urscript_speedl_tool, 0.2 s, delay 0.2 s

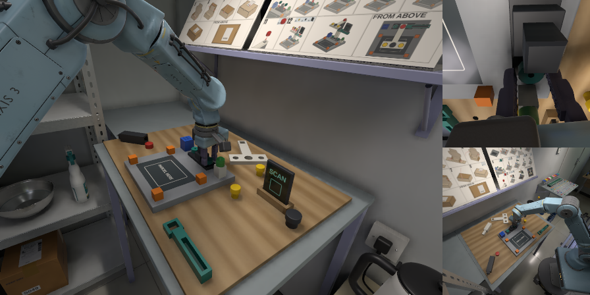R -31 329 571, 0 100 0, 67 0 74, 31. Camera 392, 2 44 90, 100 -5 0

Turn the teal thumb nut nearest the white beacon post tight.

speedl(in_tool([0.003, 0.007, -0.002, 0.00, -0.01, 0.33]), a=5)
rq_move(169)
